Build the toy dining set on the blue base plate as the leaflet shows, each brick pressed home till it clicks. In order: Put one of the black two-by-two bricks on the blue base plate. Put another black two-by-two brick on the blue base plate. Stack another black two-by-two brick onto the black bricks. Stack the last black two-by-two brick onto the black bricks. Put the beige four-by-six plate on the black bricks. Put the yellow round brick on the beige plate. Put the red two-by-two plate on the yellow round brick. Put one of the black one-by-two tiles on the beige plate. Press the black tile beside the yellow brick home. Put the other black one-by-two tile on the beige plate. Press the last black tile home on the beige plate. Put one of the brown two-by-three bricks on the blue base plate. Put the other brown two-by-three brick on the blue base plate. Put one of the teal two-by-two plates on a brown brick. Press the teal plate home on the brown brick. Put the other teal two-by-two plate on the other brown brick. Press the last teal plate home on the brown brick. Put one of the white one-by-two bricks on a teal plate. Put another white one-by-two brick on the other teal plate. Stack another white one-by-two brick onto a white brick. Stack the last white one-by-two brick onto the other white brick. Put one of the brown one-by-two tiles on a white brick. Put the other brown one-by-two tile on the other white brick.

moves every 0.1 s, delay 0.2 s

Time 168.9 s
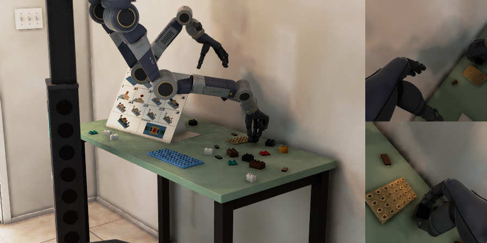C514 R570650799500600500559500580025t515523624i523563626m506564625r490541557l479541552e482590764 L530584833500600500404500474096t515512623i521394624m504394625r487393622l472396602e457591844

R460493482500483500500r500501499l500500499
R459495481500483500500
R459497482500482501500
R459498482500482501500
R459498481500482501500
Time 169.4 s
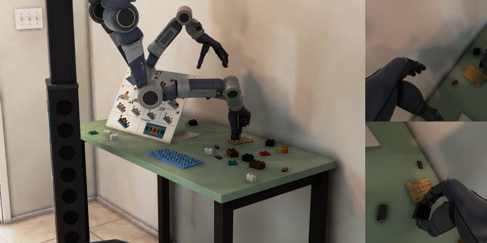C514 R549645790501600500533500595025t515523624i523563626m506564625r490542556l478541551e469598757 L530584833500600500404500474096t515512623i521394624m504394625r487393622l472396602e457591844

R458498481500482501500
R459499481500482500500
R459500481500482500500
R459500482500482501500
R459500482500483501500
